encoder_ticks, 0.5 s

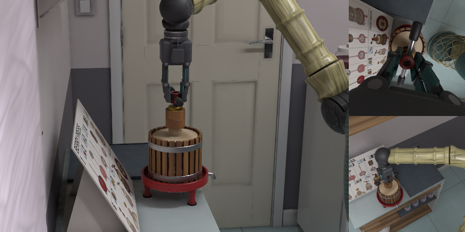R joints 160 31 31 102 142 77 141, 667 -233 299, 1 0 -100, -95 31 0, 31. Torso joints 422. Camera 1325 1150 685, -41 -87 -28, -90 43 1
3866,2404,2399,3210,3668,2928,3654,31,422

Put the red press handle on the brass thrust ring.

3866,2405,2399,3210,3667,2928,3652,50,422
